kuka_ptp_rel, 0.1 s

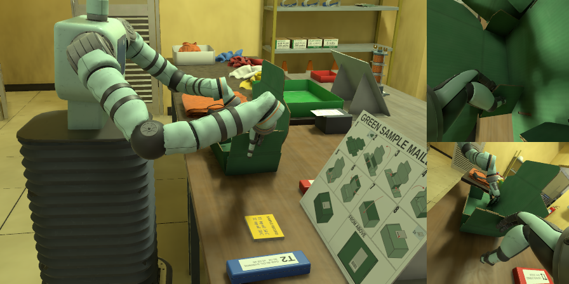R joints 36 50 -16 86 126 -96 -14, 489 -246 130, -18 24 -96, 40 91 15, 61, tips 13 2 105, 18 76 105, 4 76 106. L joints 46 31 -50 100 42 -81 38, 528 77 53, 27 28 -92, -73 69 0, 0, tips 13 -33 103, 18 -42 105, 3 -42 103. Torso joints 254. Base. Camera 298 -1347 564, 6 93 -35, 100 -7 0

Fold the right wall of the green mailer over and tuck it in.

R: PTP_REL {A1 2.89, A2 -1.04, A3 -1.75, A4 -0.90, A5 0.51, A6 -2.94, A7 -2.70}
L: GRIP(0.3)
